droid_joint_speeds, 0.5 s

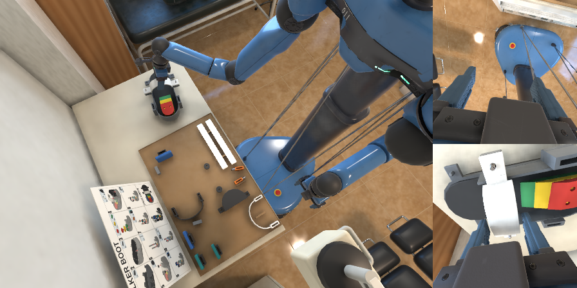R joints 47 18 86 9 -91 146, 455 -567 110, 26 -6 -97, 20 98 0, 56. L joints 0 -46 140 0 -95 0, 166 216 104, 0 0 -100, 0 -100 0, 94. Torso joints 755. Base. Camera 546 169 1121, -16 -30 -94, -87 50 -1

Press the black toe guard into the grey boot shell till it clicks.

[-0.02, -0.11, 0.40, 0.02, -0.33, -0.19, 0.11, 0.00, 0.01, 0.00, 0.00, 0.00, 0.00, 0.00, 0.000, 0.000, 0.000, 0.000]
